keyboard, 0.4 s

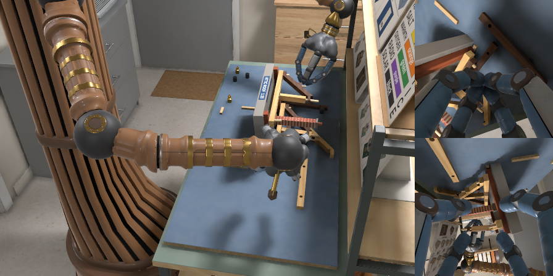R 160 851 1027, 8 63 77, -49 -65 58, 58, tips 0 -37 179, 43 0 178, 0 41 179, -44 0 178. L 315 909 1512, -43 86 -26, 29 40 87, 4, tips 0 12 178, 13 1 178, 1 -11 178, -12 -1 178. Base. Camera 1052, -3 61 79, 100 5 0

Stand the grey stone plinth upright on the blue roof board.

R> a13 f7 w12 i4 j9 x13 thumb 0 6 0 index -5 0 0 middle 0 -5 0 ring 3 0 0 L> a20 r6 w15 k7 j7 x4 ring 1 -1 0
